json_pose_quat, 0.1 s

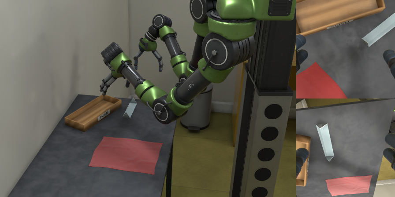R 322 -506 192, -2 18 -98, -98 17 5, 109, tips 0 -64 146, 12 63 147, -12 63 147. L 468 -286 191, 28 -30 -91, -82 -57 -6, 110, tips 0 64 145, 12 -63 147, -12 -63 147. Base. Camera 318 1365 1025, 0 -88 -47, -100 0 0
{"right": {"position": [0.322, -0.506, 0.192], "rotation": [0.052, -0.640, 0.763, 0.075], "gripper": 0.109, "thumb": [0.000, -0.064, 0.146], "index": [0.012, 0.063, 0.147], "middle": [-0.012, 0.063, 0.147]}, "left": {"position": [0.468, -0.286, 0.191], "rotation": [0.071, 0.865, -0.456, 0.196], "gripper": 0.110, "thumb": [0.000, 0.064, 0.145], "index": [0.012, -0.063, 0.147], "middle": [-0.012, -0.063, 0.147]}, "base": [0.000, 0.000, 0.000]}

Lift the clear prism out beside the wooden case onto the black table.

{"right": {"position": [0.322, -0.505, 0.183]}, "left": {"position": [0.468, -0.286, 0.182], "gripper": 0.111, "thumb": [0.000, 0.064, 0.146]}}
